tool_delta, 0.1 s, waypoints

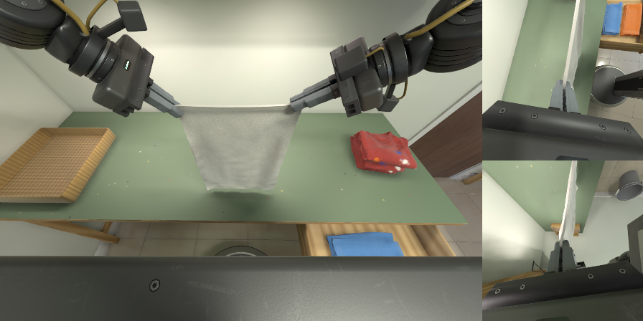R 114 196 283, -76 62 18, 0 27 -96, 3. L -136 211 281, 50 83 24, 0 28 -96, 3. Base. Head 0 54. Camera 1384, 0 81 58, 100 0 0

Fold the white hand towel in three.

R517495514499500501497 L488494518499500499497 B500500501 E505497
